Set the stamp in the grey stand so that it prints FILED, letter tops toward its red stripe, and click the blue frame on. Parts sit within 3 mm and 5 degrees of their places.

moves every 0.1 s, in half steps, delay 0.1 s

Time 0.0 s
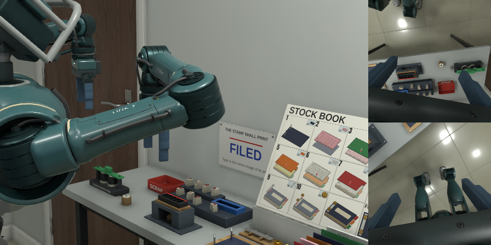C513 R482590559500600500535500406110e504545488 L428576628500600499465501594110e359539652

hold
B505500500
B518500500
B532500500
B538500500
B532500500
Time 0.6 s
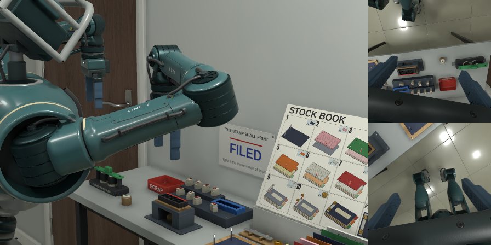C513 R491590562500600500535500406110e511545491 L437576632500600499465501594110e366539654

B516500500
hold
hold
hold
hold
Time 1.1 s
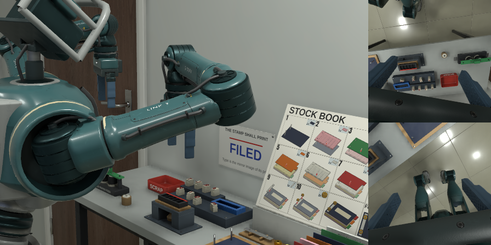C513 R496590564500600500535500406110e519545494 L442576634500600499465501594110e374539657

hold
hold
hold
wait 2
L500500500500498500500
L503500503499494499500
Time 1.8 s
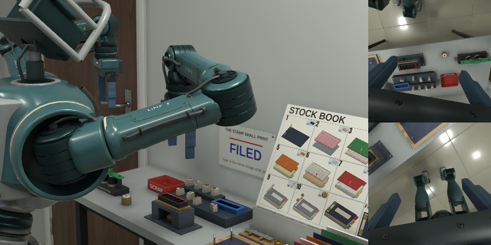C513 R496590565500600500535500406110e519545494 L443576634500600499465501594110e374539657

L506500506497488497500
L507502507497484497500
L507502510494480497500
L510502513493474496500e500520508
L511502514493468496500e501522510
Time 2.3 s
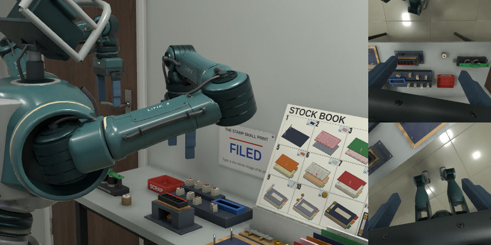C513 R496590564500600500535500406110e519545494 L444576636503600496451505587110e373540658

L512504516493464496500e503520509
L515506519490460496500e503522509
L518506522489456497500e504524510
L519508523489452497500e504526510
L521510525486450497500e504530510
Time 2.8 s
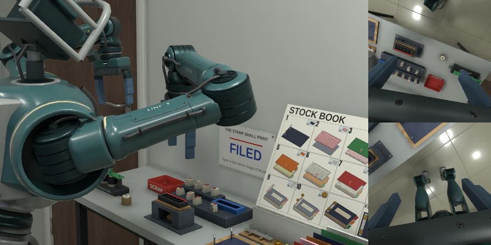C513 R496591565500600500535500406110e519545494 L449577641509599489423514562110e374546660

L521512527484446498500e505534511
L522514529482442501500e510536513
L526518528480438502500e512536513
L528522529479436504500e511538512
L529524530477434505500e512536510
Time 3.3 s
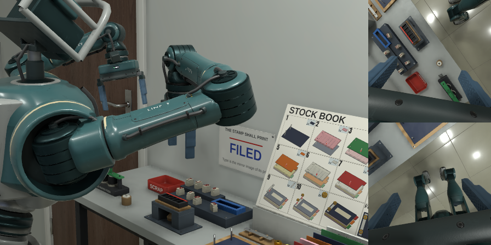C513 R496590565500600500535500406110e519545494 L455581648517596480402519509110e376556664

L530526529477432508500e520536512
L532530528476432512500e522538512
L536532526474430514500
L538536525474430516500
L538540522474430519500e531536512
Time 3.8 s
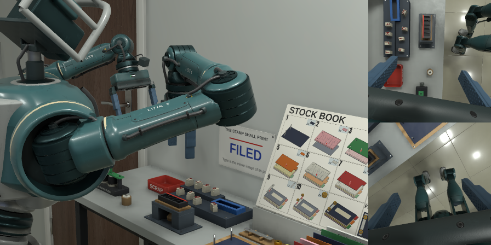C513 R496590565500600500535500406110e519545494 L465589656523593470417503444110e382566667

L541542519475428521500e532530508
L543542517475428523500e534530506
L544546514475430526500e535530505
L545548512477430528500e540528504
L546548508480430528500e544528502
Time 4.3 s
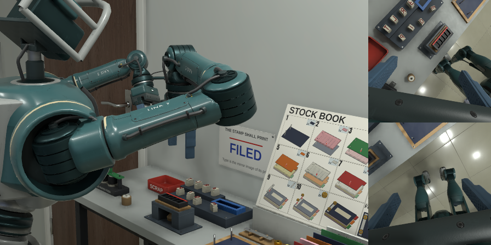C513 R496590565500600500535500406110e519545494 L476601661524590465473471408110e392576669

L547548505481432529500e545526501
L545548501482434531500e548518501
L545546498484434532500e547514500
L544544497486434532500e550516497
L545544495491436531500e548514496
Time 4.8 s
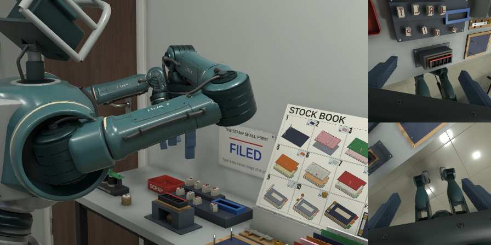C513 R496590565500600500535500406110e519545494 L489614662520591463542458420110e405582669

L544544494494438531500e550510494
L541540494495438530500e550506494
L540536492498440530500e548502493
L538532494501442527500e550502491
L538530494502444526500e547502488
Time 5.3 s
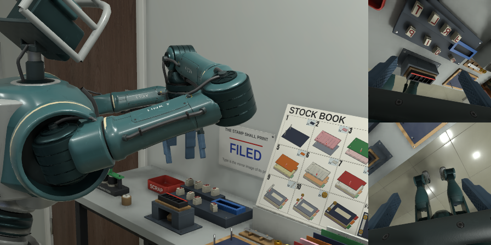C513 R496590565500600500535500406110e519545494 L501625660513594469589475462110e418585667

L534528495505446523500e543496490
L533524497507448521500e541496488
L531520498507450519500e538494488
L530518496510454516500e536492488
L527514499511456514500e533492488
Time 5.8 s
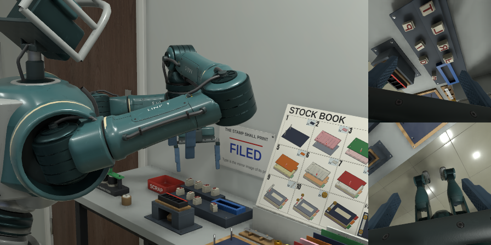C513 R496590565500600500535500406110e519545494 L510632659506598479599496509110e431584664

L524512499511458512500e533494488
L523508501510462510500e530492488
L520506503510466507500e524488491
L520506503511468506500
L517504503510472504500
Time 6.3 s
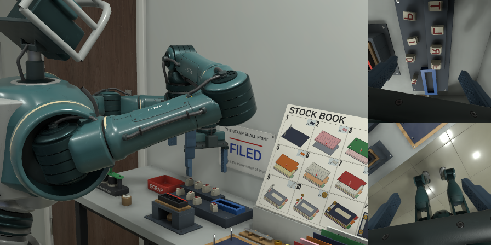C513 R496590565500600500535500406110e519545494 L516635660502600490589502545110e439582661

L514502503510476504500
L511500503508478503500e516490493
L510500502507482502500e514492495
L508500503504486502500e511494495
L507502502504490502500
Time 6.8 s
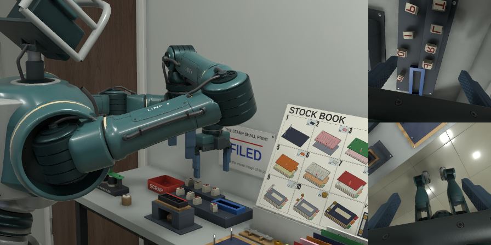C513 R496591564500600500535500406110e519545494 L520635660500600498578501563110e444580659

L504500499503494500500
hold
hold
L500500503
hold
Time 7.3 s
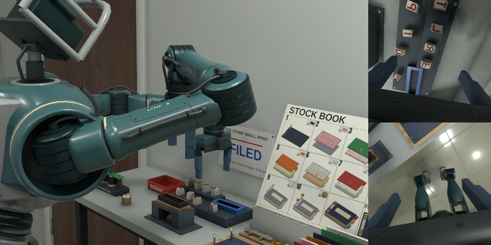C513 R496590565500600500535500406110e519545494 L521635661500600500575500566110e445579658

L500500500
L503502494500500500460
L506508486500500500460
L508520482500502500460
L508534482500502500460
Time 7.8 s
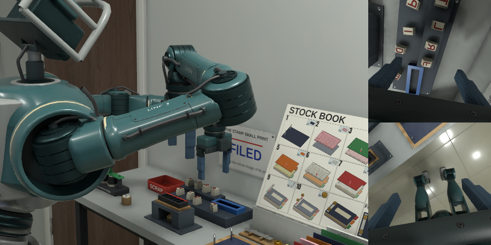C513 R496590565500600500535500406110e519545494 L522637659500600500575500566091e446580658

L506536486500502500460
L503526494500500500460
L500514500500500500462
hold
hold
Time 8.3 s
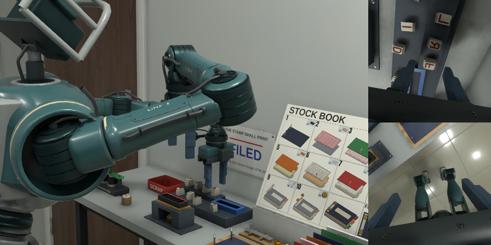C513 R496590565500600500535500406110e519545494 L522643657500600500576500565046e448583656

hold
hold
L500506500
L501512499500498500500
L501516499
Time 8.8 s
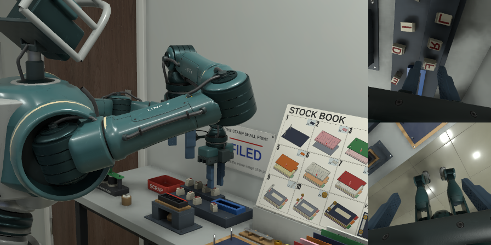C513 R496590565500600500535500406110e519545494 L523644657500600500576500565030e447583656

L500514500
L500508500
hold
hold
L500500500500500500481
hold
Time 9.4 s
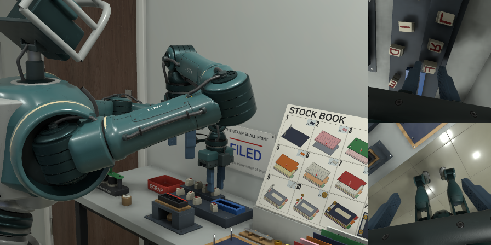C513 R496590565500600500535500406110e519545494 L523647656500600500575500566030e448584655

hold
hold
hold
L500500500500500500493
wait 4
L500490500
L500476500500502500500
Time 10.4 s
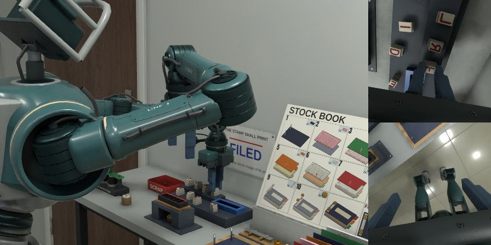C513 R496590565500600500535500406110e519545494 L523647656500600500575500566018e448584655

L499454496500508500500
L495442491500518500500
L486450486500544500500
L481468477500570500500
L475486468500588500500
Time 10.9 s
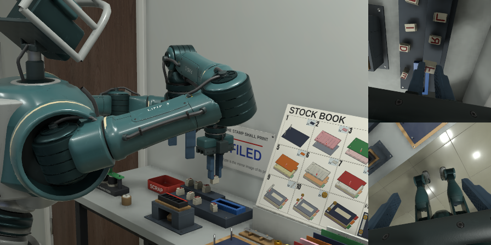C513 R496590564500600500535500406110e519545494 L521635655500600500586500551018e446580658

L471496464500598500500
L470500462500602500500
L470500462500604500500
L468500464500606500500
L470500462500606500500
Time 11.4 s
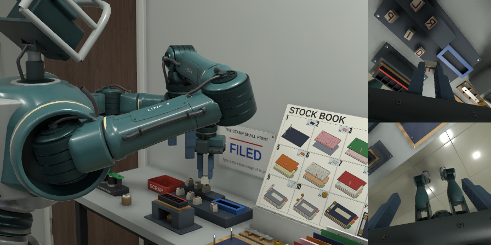C513 R496590565500600500535500406110e519545494 L513634645500600501593500462018e440579661

L470500462499604501500e486492508
L470500462499604501500
L471498464500604500500
L470500462500604500500
L470500462500604500500
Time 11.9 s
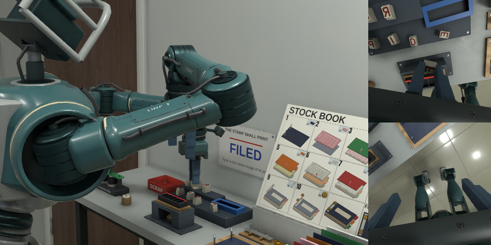C513 R496590565500600500535500406110e519545494 L505633634500600500517500402018e435578664

L470500462501602501500
L473500465501592501500
L477500473500578500500
L485504484499552501500
L493508493499526501500
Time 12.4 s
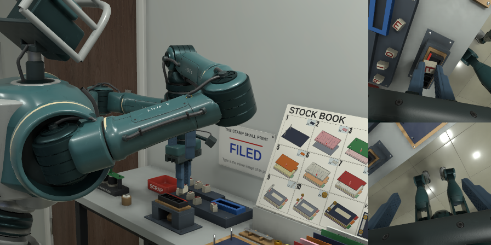C513 R496590564500600500535500406110e519545494 L497634625500600500434501425018e433578665

L499506496
L500502497500502500500
hold
hold
hold
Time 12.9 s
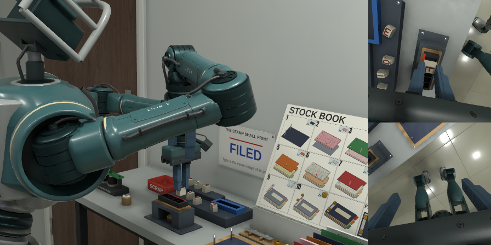C513 R496590565500600500535500406110e519545494 L496635624500600500425500434018e433578665

L499500501
L499502501
L497506500500502500500
L497510500
L497510500
L497510500
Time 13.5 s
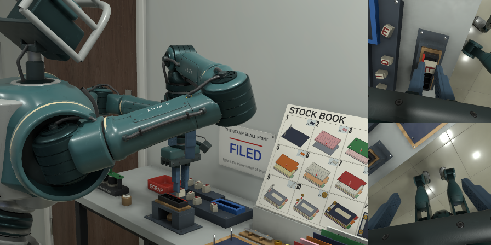C513 R496590565500600500535500406110e519545494 L495636624500600500425500434018e432579665

L499512501e500496500
L500512500
L500510500
L500512500
L500512500
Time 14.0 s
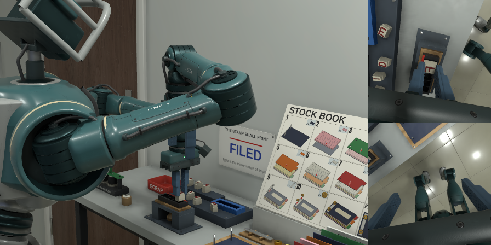C513 R496590565500600500535500406110e519545494 L495639624500600500425500434018e432579665

L500512500
L500512500
L500510500
hold
L500502500
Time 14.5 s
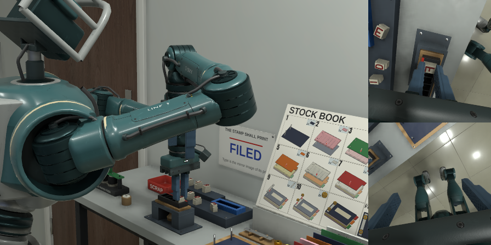C513 R496590564500600500535500406110e519545494 L495642624500600500425500434018e432580664

hold
hold
L500502500500500500512
hold
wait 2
L500496500
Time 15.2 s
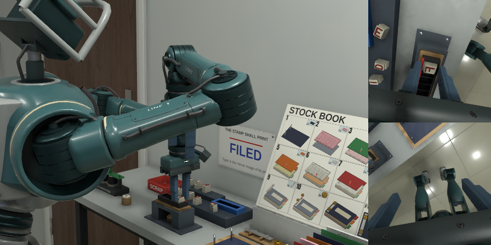C513 R496590565500600500535500406110e519545494 L495642624500600500425500434030e432580664

L501486501
L503480511
L505482528501496499500
L510488551500492500500
L518494574500490500500
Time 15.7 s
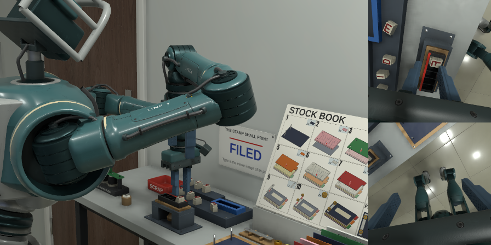C513 R496590564500600500535500406110e519545494 L496639628500600500426500433030e431579665

L521504588500488500500
L520514597500488500500
L519526592500488500500
L517538578500490500500
L513538557500492500500
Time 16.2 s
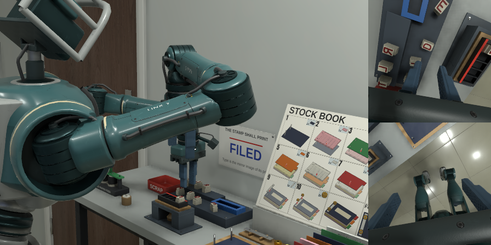C513 R496590565500600500535500406110e519545494 L501642652500600499434500425030e428579666

L508526534
L504514516501498499500
hold
hold
hold
L500506497
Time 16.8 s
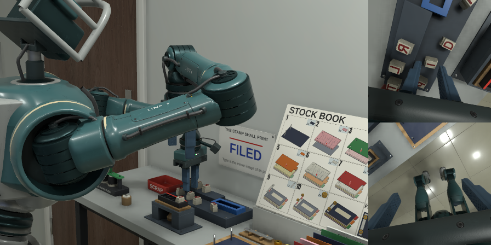C513 R496590565500600500535500406110e519545494 L503647659500600500436500423030e429581665

L499514496500502500500
L500518497
L500516500
hold
hold
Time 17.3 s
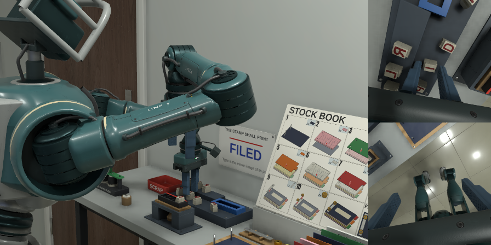C513 R496590565500600500535500406110e519545494 L503651658500600500435500424030e429582665

L500500500500500500481
hold
hold
hold
hold
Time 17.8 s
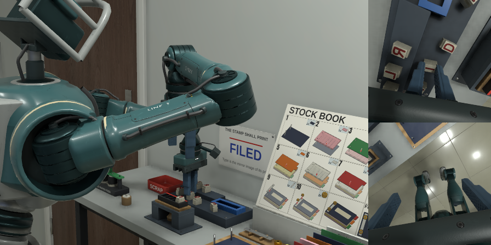C513 R496590565500600500535500406110e519545494 L503651658500600500435500424018e429582665

L500500500500500500493
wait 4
L500490500
L499476499
L497452494
L496434484500502500500
L487434460500506500500
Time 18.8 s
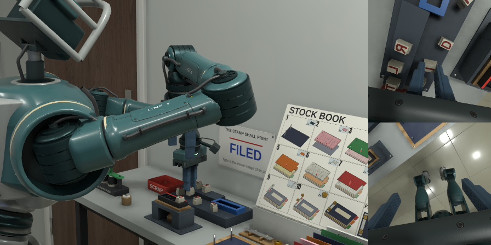C513 R496590565500600500535500406110e519545494 L502645658500600500436500424018e428580666

L477450436501510501500
L469472416501512501500e493484504
L467490404499514501500
L468500409499514501500
L474502423500510500500
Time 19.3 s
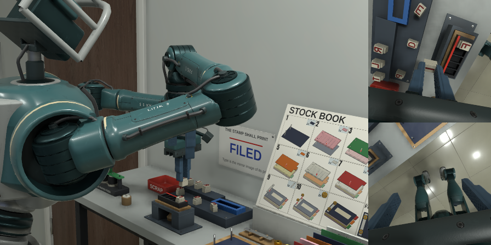C513 R496590564500600500535500406110e519545494 L496634639500600501428501430018e426576667

L483506450500506500500
L491508473499504501500
hold
L500502497
hold
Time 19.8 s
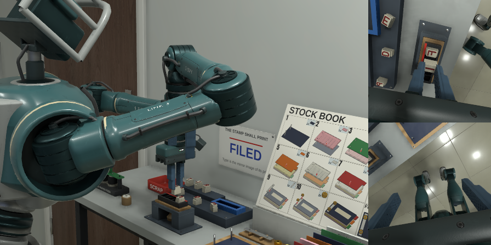C513 R496590565500600500535500406110e519545494 L491635627500600500424500434018e428577666

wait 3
L500502500
L500508500
L500510500
L501510501
L501512501
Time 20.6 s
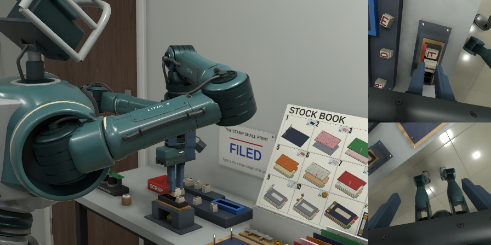C513 R496590565500600500535500406110e519545494 L492637627500600500425500434018e428578666

L500512500
L499512499
L499512499
L500512500
L500510503
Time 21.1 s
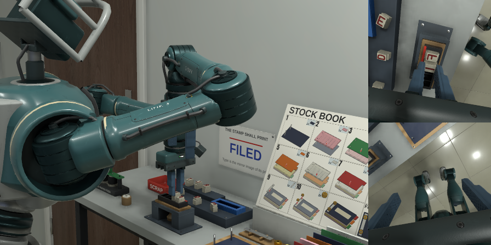C513 R496590565500600500535500406110e519545494 L492640627500600500425500434018e428579666

L499510501
L500510500
hold
L500502500
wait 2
L500502500500500500512
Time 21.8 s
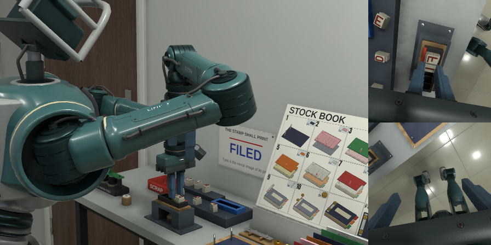C513 R496590564500600500535500406110e519545494 L492642627500600500425500434018e428580666

hold
L500502500
hold
L500498500
L501490501
L501480507
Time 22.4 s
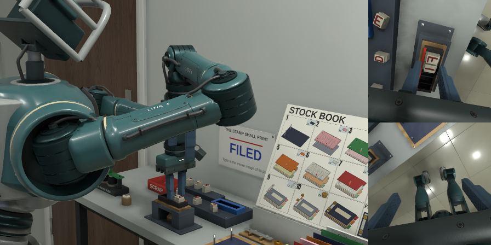C513 R496590565500600500535500406110e519545494 L492642627500600500425500434030e428580666

L508480523
L517484544
L525492567
L532498583
L536500593
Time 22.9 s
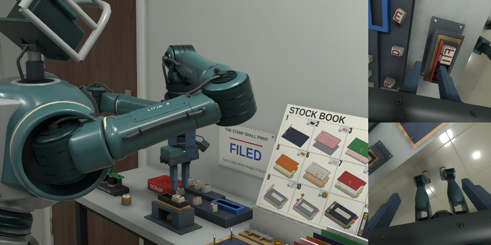C513 R496590565500600500535500406110e519545494 L495638637500600500425500434030e427578667

L536500596500498500500
L536502593
L535506591
L531516581
L525524564
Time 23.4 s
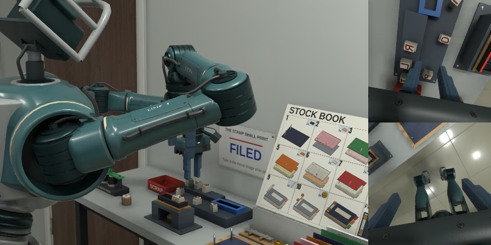C513 R496590565500600500535500406110e519545494 L505639662500600500425499434030e431578665

L516524540
L508518520
hold
L501502501
hold
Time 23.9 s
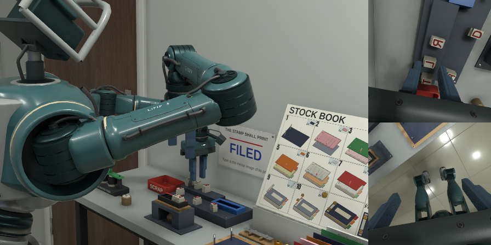C513 R496590565500600500535500406110e519545494 L509643673500600500425500434030e435580663

hold
L501506499
L503512500
L503516500
L501514499
L499508499
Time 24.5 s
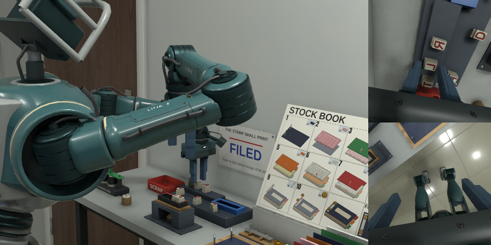C513 R496590565500600500535500406110e519545494 L510646673500600500425500434030e436581663

hold
hold
L500500500500502500481
hold
hold
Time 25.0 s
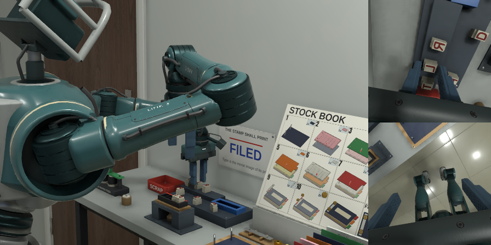C513 R496590565500600500535500406110e519545494 L510647673500600501425500434030e436581663

hold
hold
hold
L500500500500500500493
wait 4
L500490500
L501476499
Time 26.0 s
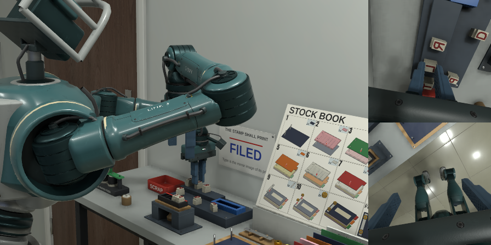C513 R496590565500600500535500406110e519545494 L510646673500600501425500434018e436581663

L499454493
L492440483
L478452460
L468474434e464482515
L460490417
